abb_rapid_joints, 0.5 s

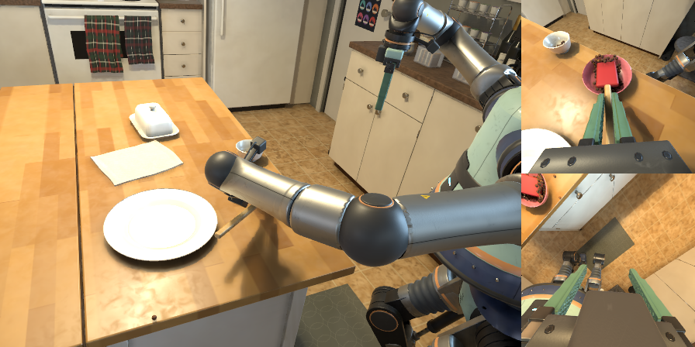R joints 117 54 -86 119 -63 105 -111, 332 -211 1083, 0 0 -100, 0 -100 0, 80. L joints 89 41 -102 68 -39 67 -84, 523 134 916, -8 -72 -69, -99 11 1, 13. Torso joints 316. Camera 309 796 1427, 27 -80 -54, -92 -37 9
T_ROB_R: MoveAbsJ [117.2,54.3,-85.7,118.9,-62.7,104.5,-111.1], vmax, fine, tool0;
T_ROB_R: g_MoveTo 80.0;
T_ROB_L: MoveAbsJ [88.5,40.6,-101.6,68.5,-39.1,66.6,-83.7], vmax, fine, tool0;
T_ROB_L: g_MoveTo 12.8;
Set_torso [315.8];

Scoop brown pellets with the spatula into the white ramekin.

T_ROB_L: MoveAbsJ [80.0,42.0,-94.8,60.3,-29.4,72.6,-95.2], vmax, fine, tool0;
T_ROB_L: g_MoveTo 0.0;
